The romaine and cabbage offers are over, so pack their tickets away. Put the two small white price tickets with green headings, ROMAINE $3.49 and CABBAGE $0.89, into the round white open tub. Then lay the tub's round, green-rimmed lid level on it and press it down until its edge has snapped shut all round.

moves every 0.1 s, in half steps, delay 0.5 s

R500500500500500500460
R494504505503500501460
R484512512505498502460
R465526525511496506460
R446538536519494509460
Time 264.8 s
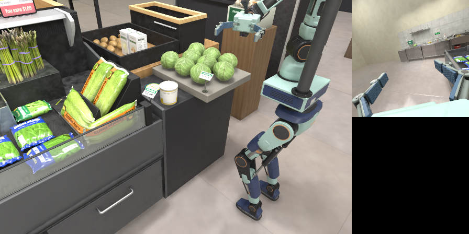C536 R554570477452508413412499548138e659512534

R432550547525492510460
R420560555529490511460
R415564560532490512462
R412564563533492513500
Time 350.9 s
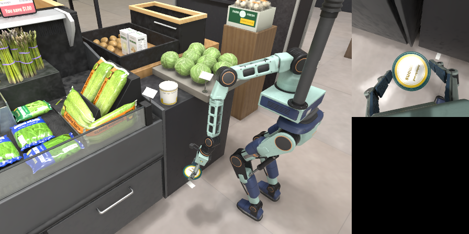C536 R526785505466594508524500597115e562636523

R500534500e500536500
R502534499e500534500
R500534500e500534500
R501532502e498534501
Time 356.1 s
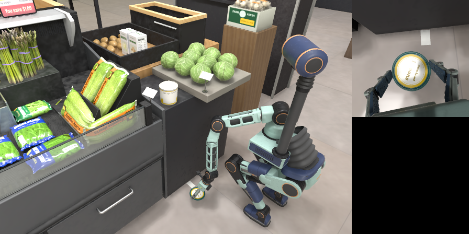C536 R544877538475594521565500576115e567727550

R506512513
R503506507
hold
hold
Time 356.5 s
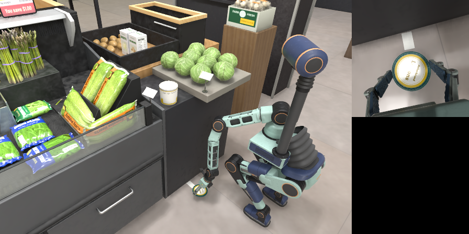C536 R549884548479595523574500568115e571733556

R499500498
hold
hold
R496508500
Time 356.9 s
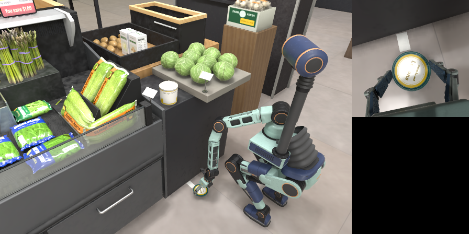C536 R550886550479595523575500566115e572735557

R494516501
R494516501
R495514503
R497512504
R497508504
R495504504
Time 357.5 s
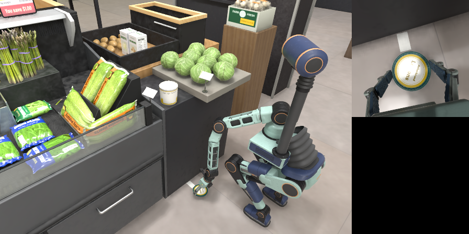C536 R549887550480595524575500566115e572736556

R494500507
R494500507
R496500506
R497500504
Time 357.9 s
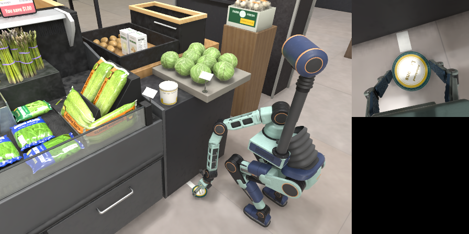C536 R548890551479595523575500566115e573739555

hold
hold
hold
R497502504
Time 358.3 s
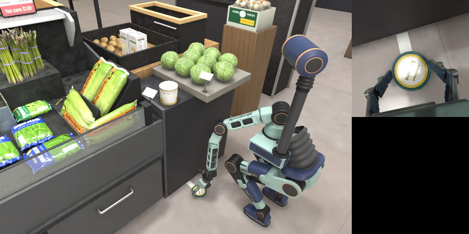C536 R547890552480595523575500566115e574739556

hold
hold
hold
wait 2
R495500504
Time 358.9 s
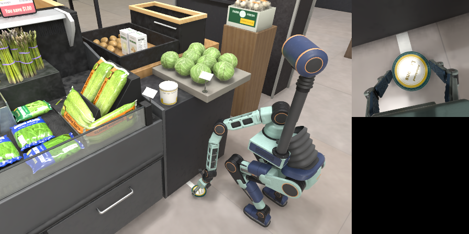C536 R547890552479595524575500566115e574739555

R497498504
R497496504
R495494504
R495492504
R495492504504500503500
R495492504
R495492504
R495492504
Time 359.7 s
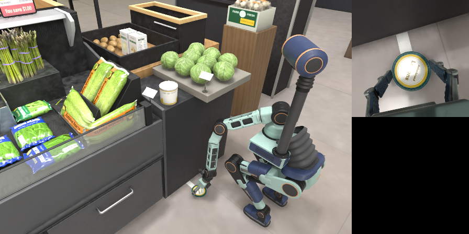C536 R547890552480595523575500567115e573738556

R495492504504500503500
hold
hold
hold
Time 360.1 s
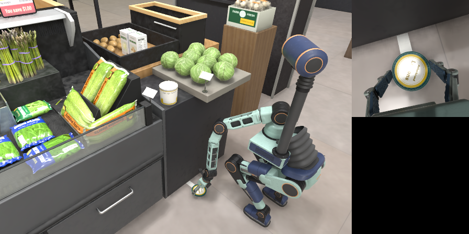C536 R547888552479595524575500567115e573737556

R495496504502500504500e497496495
R495492504504500505500e497496493
R495492504
R495492504504500505500
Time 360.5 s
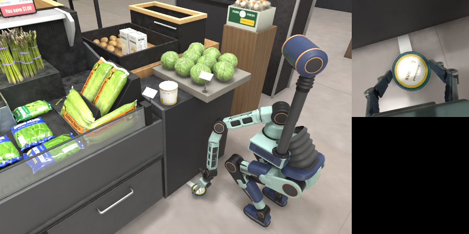C536 R547887552478594525575500567115e573736557

R495492504505500506500
R495492504507500506500
R494492505506500504500
R494492505504500505500
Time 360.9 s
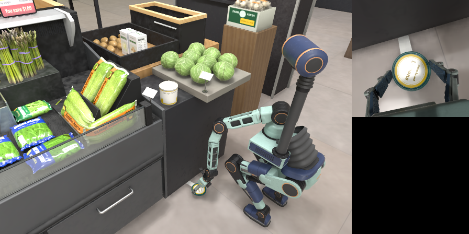C536 R547886553476593527575500567115e572736556

R494492507505500506500
R493494508507500506500
R493496508507500506500
R493496508507500506500
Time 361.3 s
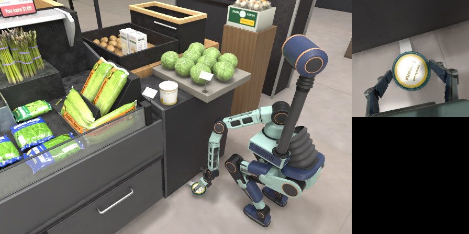C536 R546884553473591530575500567115e572736555

hold
hold
hold
R497506504504500503500
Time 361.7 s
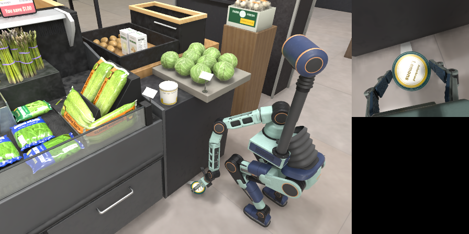C536 R545882554470589534575500566115e572736554

R495506504507500506500
R494508507508500507500
R493508508505500506500
R493510510
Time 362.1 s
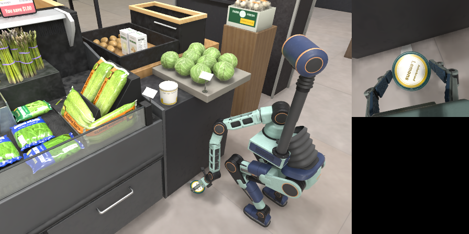C536 R545882555468587537575500566115e572736553

R492508511501500502500
R493510510
R493510508
R494508507
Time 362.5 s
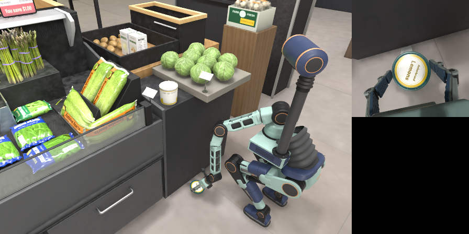C536 R544883555464584541575500566115e573740551

hold
hold
hold
R498502501498502492500
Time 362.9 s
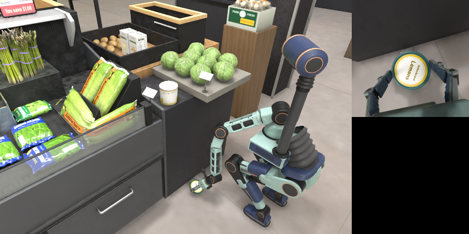C536 R543884557462582543575500566115e574742550

R498500501498506486500
R498500501497508484500
R497500499496508482500
R497500499496508482500
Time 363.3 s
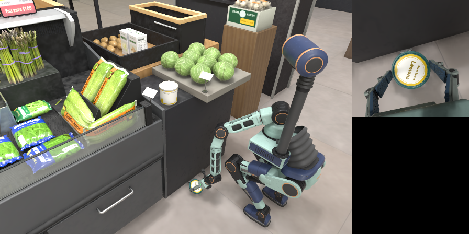C536 R542884557462582543575500566115e574742550

R497500499495508485500e493490494
R497500499495508485500
R496500500497508484500
R496500500498510486500
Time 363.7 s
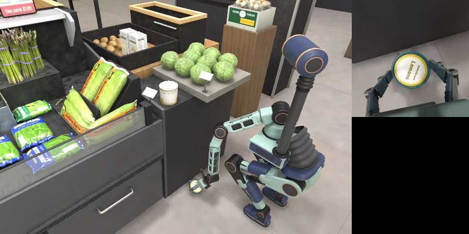C536 R542883557471585544577494563115e573740550

R496500497499510487500
R496502497501508488500
R499504498504506489500
R497504499505506491500
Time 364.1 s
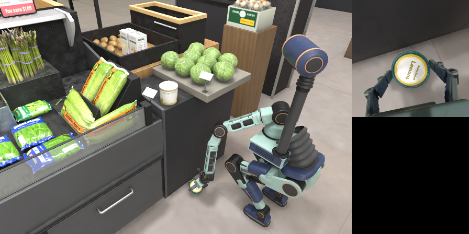C536 R541883557483588544580486558115e572738549

R497504499505506491500
R500506500502504495500
hold
hold
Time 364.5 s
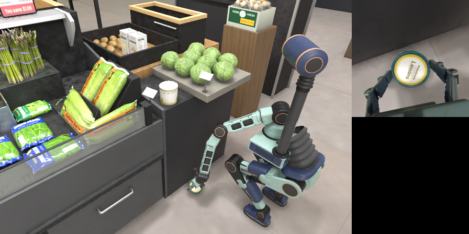C536 R541882556494589546582479552115e573741547

hold
R497504499496506500500
R496500495494512501500
R495498494495514503500
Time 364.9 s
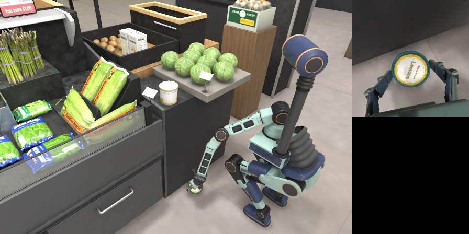C536 R540882556499587549584474548115e574743545

R494500496495514504500
R496500495494514505500
R496500495493514503500
R493498494493514503500
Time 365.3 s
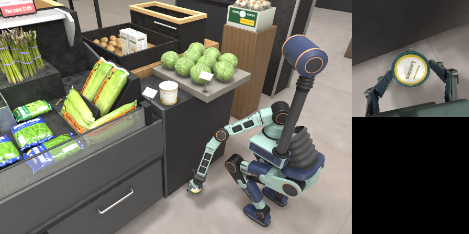C536 R540883556501588547585475546115e574744546

R494498496493514503500
R494498496493514503500
R494500496495512503500
hold
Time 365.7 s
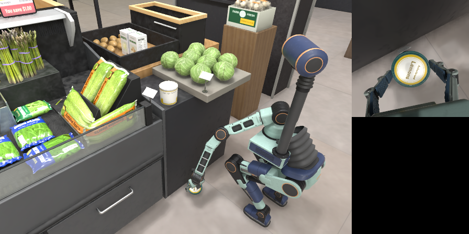C536 R539882555503590543590479538115e574743547

R500500500498502501500
hold
hold
hold
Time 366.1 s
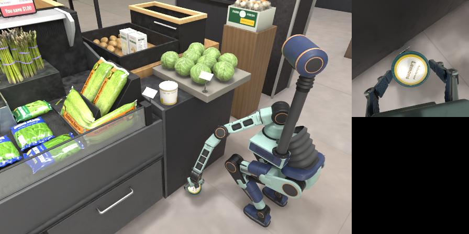C536 R537882554505592538594483529115e575743550

R502504504499492503500
R505506506498484505500
R506506508496480506500
R504504509496482506500
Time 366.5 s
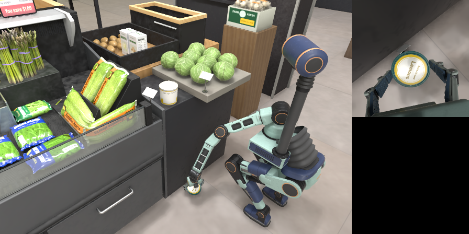C536 R537882554505593537595484527115e575743550

R506506508495482504500
R505506506495480504500
R506504508496480506500
R506504508496482506500
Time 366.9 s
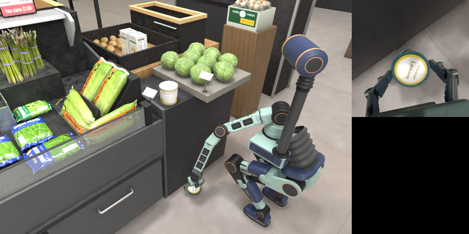C536 R538883555500593536593487535115e574740553

R506506508496482506500
R504506509495480504500
R507506510495480504500
R506504508495482504500e501496517
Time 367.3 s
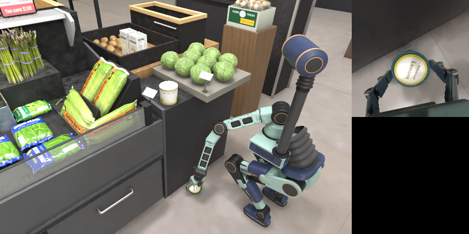C536 R539884556491594532587492549115e573738556

R504502505497490504500e500498509
R501500502
hold
hold
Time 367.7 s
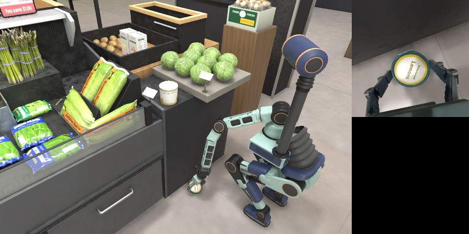C536 R540885558482595527579497561115e574736560

R498504501501500502500
R495508504
R496510506503500501500
R494514507
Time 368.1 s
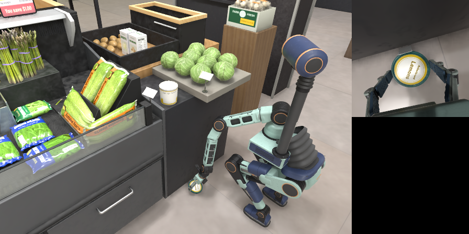C536 R541886559479595524575500566115e574736561

R493518510504500505500
R493518510
R493514510504500505500
R494512507506500504500
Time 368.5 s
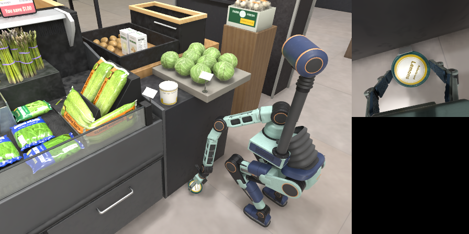C536 R540886559479595524575500566115e574736561

R499510503504498503500
R499508503
R499508503
R499506503
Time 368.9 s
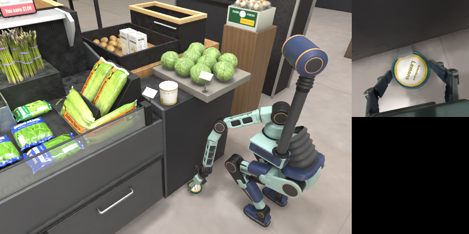C536 R540889560478594525575500566115e575740560

hold
hold
hold
hold
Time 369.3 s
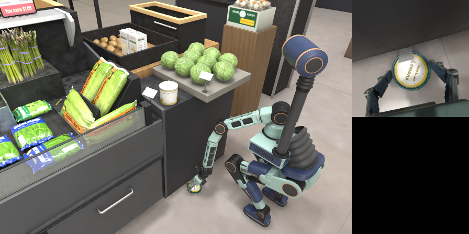C536 R539890561477594526575500566115e576741559

R500502500500500500500
R502502499
R503502496
R505502496498500501500
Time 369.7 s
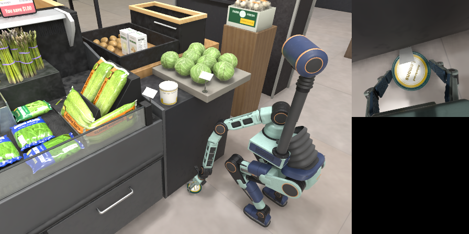C536 R539890561477594527575499566115e576741559

R506502493497500499500
R506500493
R504500494
hold
R500500500
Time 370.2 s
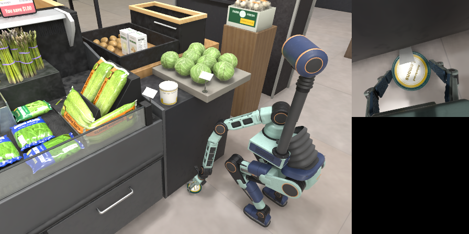C536 R539890561477594527575499566115e576741559

hold
hold
R502498499
R503494496
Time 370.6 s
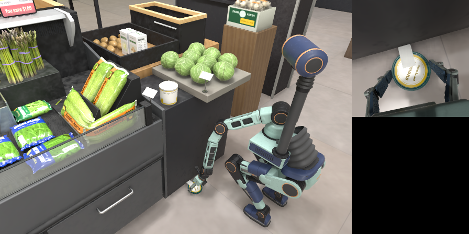C536 R540891560478594526575500566115e576741559

R504490489
R505486482501498502500
R506480475
R508474465503496501500
R503468454503494501500
R499466445500492500500
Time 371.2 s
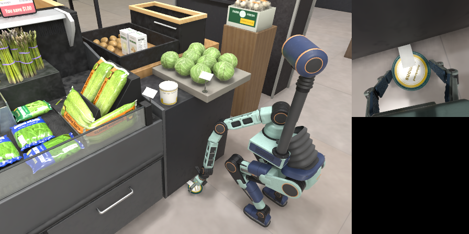C536 R541890559477594526575500566115e575740559

R492466435500490500500e478470466
R487466429502486499500
R480468423502484499500
R477470422500484500500
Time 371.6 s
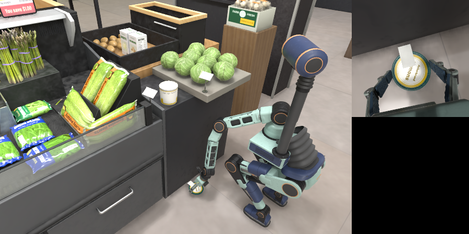C536 R542884553475593526573500568115e573735558

R473470420498482501500
R473470418497480499500
R471470419500482500500
R470470417500482500500
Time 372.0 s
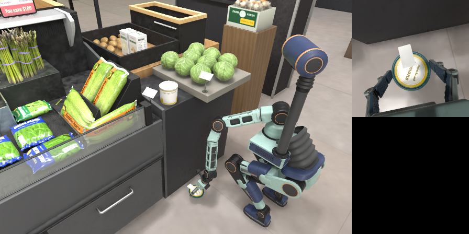C536 R540877538473593525566499575115e568729550

R473472424500482500500e491478449
R475474432498484501500
R480480443498486501500
R483484455500490500500
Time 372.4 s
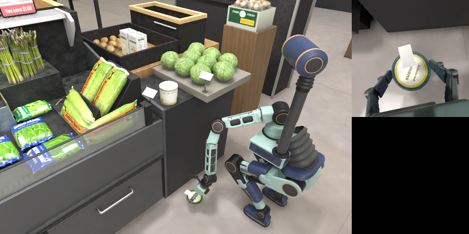C536 R534870520470593520555500583115e565725540

R489488468500494500500
R492492479500494500500
R496496491
hold
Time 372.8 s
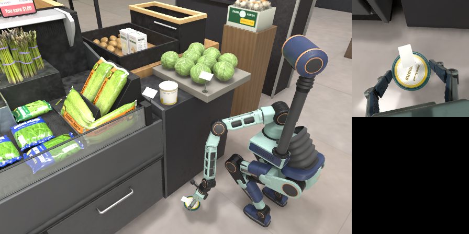C536 R528864504468593516544500590115e564721531

hold
hold
R500498500
R500494500e501492497
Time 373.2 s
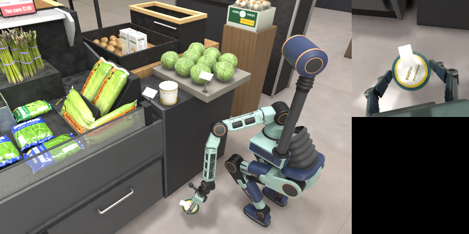C536 R526862498467593515540500592115e563720528

R498486501e501486497
R500478500e500480500
R502472499e500472500
R500466500e500466500
R498458501e500458500
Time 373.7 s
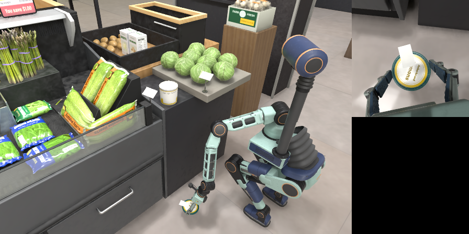C536 R526861498467593514540500592115e563719528

R500452500e498452501
R500448500e496450502
R500458500e498460501
R500464500e500464500
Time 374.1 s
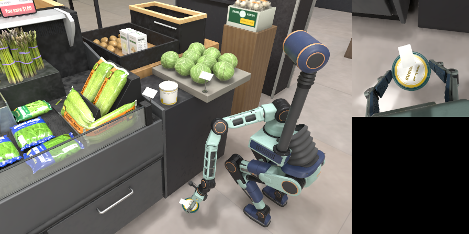C536 R526855498467593514539500592115e563713528

R500464500e500464500
R500464500e500464500
R500466500e500466500
R500466500e500466500
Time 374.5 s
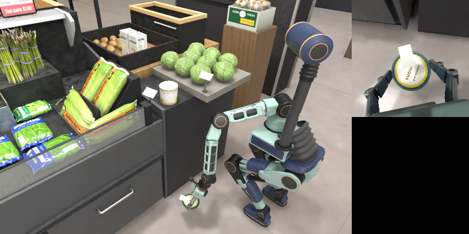C536 R526844498467593514539500592115e563702528

R500468500e502468499
R500464500e502464499
R500458500e500458500
R500458500e500458500
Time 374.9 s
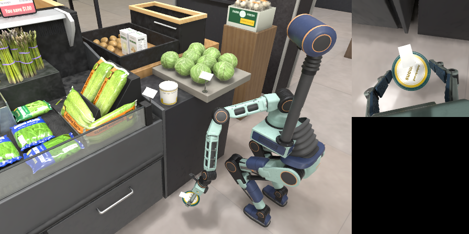C536 R526837498467593514540500592115e563695528

R500458500e500458500
R500458500e500458500
R500456500e500456500
R500456500e500456500
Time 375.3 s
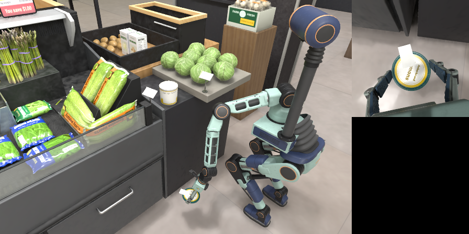C536 R526828498467593514540500592115e563686528

R500458500e500458500
R500462500e500462500
R500462500e500462500
R500460500e500460500
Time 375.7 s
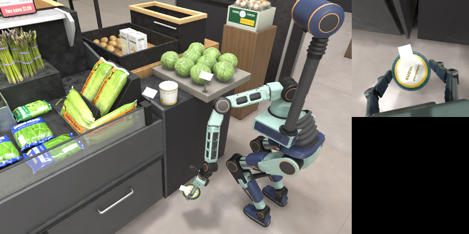C536 R526819498467593514540500592115e563677528

R500460500e500460500
R500460500e500460500
R500462500e500462500
R500460500e500460500
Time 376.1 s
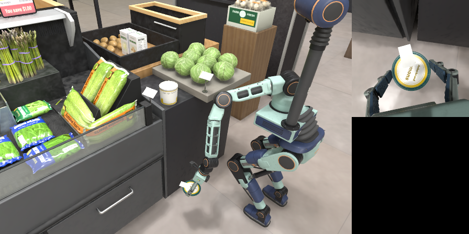C536 R526810498467593514540500592115e563668528

R500462500e500460500
R500464500e500464500
R500466500e500466500
R500464500e500464500
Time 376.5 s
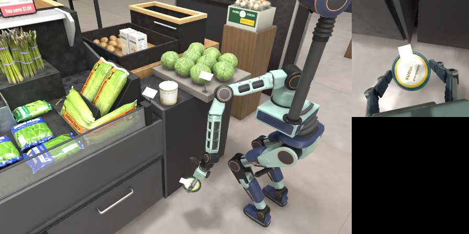C536 R526801498467593514540500592115e563659528

R500464500e500464500
R500464500e500464500
R500466500e502466499
R500464500e502462499
